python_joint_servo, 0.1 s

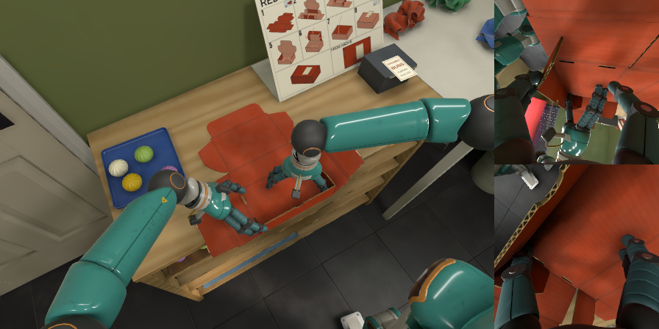R joints 91 17 -80 69 81 -79 15, 481 63 816, 1 0 -100, 56 83 1, 126, tips 0 -76 146, 12 74 147, -12 74 147. L joints 81 70 -90 88 -42 55 14, 462 207 850, -13 -62 -77, 98 2 -17, 103, tips 0 57 146, 12 -57 146, -12 -68 145. Torso joints 469. Base. Camera 217 268 1531, 46 -13 -88, -36 -93 -5
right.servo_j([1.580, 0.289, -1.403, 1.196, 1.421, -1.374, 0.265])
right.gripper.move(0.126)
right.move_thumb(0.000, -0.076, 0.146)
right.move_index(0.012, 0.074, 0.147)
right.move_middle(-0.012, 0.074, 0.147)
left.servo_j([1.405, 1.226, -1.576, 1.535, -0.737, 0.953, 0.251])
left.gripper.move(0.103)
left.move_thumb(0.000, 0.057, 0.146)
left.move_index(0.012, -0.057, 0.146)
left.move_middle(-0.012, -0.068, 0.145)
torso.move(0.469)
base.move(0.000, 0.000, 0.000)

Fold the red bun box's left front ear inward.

right.servo_j([1.571, 0.292, -1.409, 1.204, 1.413, -1.362, 0.275])
right.move_thumb(0.000, -0.073, 0.147)
right.move_middle(-0.012, 0.073, 0.147)
left.servo_j([1.460, 1.175, -1.621, 1.541, -0.741, 0.934, 0.266])
left.gripper.move(0.086)
left.move_thumb(0.000, 0.048, 0.147)
left.move_index(0.012, -0.046, 0.147)
left.move_middle(-0.012, -0.055, 0.148)
torso.move(0.467)
